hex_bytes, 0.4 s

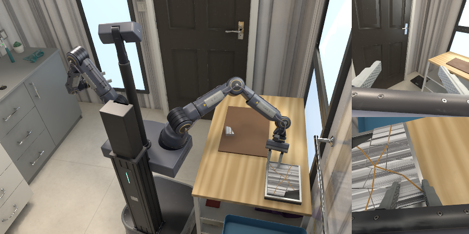R 392 1242 1049, -28 76 -58, -90 0 43, 43. L -547 985 1641, 86 7 51, 52 -2 -86, 110. Base. Camera 2060, -6 64 77, 100 10 0

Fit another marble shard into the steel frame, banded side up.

800800800800800800796800800800800800800000800800800
